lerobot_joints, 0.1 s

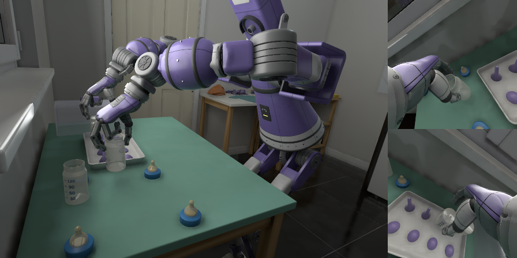R joints 136 41 -113 85 -103 51 -124, 657 -190 915, -4 8 -100, 100 -4 -5, 71, tips 15 4 125, 24 90 125, 6 90 125, -10 40 66. L joints 130 27 -106 83 68 -59 70, 655 71 902, -4 -8 -100, -100 -6 5, 44, tips 15 -16 124, 24 -74 126, 6 -75 126, -11 -43 56. Torso joints 355. Base. Camera 750 676 1142, -46 -83 -30, -88 47 7
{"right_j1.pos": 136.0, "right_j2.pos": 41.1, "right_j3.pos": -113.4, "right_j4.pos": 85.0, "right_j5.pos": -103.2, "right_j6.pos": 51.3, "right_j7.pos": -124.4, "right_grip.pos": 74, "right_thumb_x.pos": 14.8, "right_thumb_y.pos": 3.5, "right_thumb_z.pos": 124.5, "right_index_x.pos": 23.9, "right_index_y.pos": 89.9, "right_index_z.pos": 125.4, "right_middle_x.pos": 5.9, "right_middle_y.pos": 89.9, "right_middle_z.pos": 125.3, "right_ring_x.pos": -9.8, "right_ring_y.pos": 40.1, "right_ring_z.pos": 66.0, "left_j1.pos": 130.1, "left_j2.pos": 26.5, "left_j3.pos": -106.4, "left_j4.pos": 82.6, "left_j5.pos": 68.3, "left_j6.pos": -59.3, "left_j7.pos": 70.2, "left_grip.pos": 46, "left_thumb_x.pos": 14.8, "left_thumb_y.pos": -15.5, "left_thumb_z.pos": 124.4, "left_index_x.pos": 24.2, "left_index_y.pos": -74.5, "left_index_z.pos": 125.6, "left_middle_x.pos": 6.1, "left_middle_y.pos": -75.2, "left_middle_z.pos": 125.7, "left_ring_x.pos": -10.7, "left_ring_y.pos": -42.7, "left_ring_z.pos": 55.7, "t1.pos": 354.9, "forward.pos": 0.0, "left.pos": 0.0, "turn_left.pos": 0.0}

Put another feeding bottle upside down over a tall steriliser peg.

{"right_j1.pos": 136.7, "right_j2.pos": 42.3, "right_j3.pos": -110.8, "right_j4.pos": 85.1, "right_j5.pos": -96.1, "right_j6.pos": 54.2, "right_j7.pos": -123.5, "right_grip.pos": 75, "right_thumb_x.pos": 15.0, "right_thumb_y.pos": 3.6, "right_thumb_z.pos": 124.5, "right_index_x.pos": 23.9, "right_index_y.pos": 90.1, "right_index_z.pos": 125.4, "right_middle_x.pos": 5.9, "right_middle_y.pos": 89.6, "right_middle_z.pos": 125.3, "right_ring_x.pos": -9.8, "right_ring_y.pos": 40.7, "right_ring_z.pos": 65.5, "left_j1.pos": 130.5, "left_j2.pos": 29.6, "left_j3.pos": -103.0, "left_j4.pos": 83.8, "left_j5.pos": 74.9, "left_j6.pos": -61.0, "left_j7.pos": 71.1, "left_grip.pos": 31, "left_thumb_x.pos": 14.8, "left_thumb_y.pos": -30.0, "left_thumb_z.pos": 122.4, "left_index_x.pos": 22.8, "left_index_y.pos": -68.7, "left_index_z.pos": 124.1, "left_middle_x.pos": 6.0, "left_middle_y.pos": -66.4, "left_middle_z.pos": 123.4, "left_ring_x.pos": -10.3, "left_ring_y.pos": -42.5, "left_ring_z.pos": 56.0, "t1.pos": 354.8, "forward.pos": 0.0, "left.pos": 0.0, "turn_left.pos": 0.0}
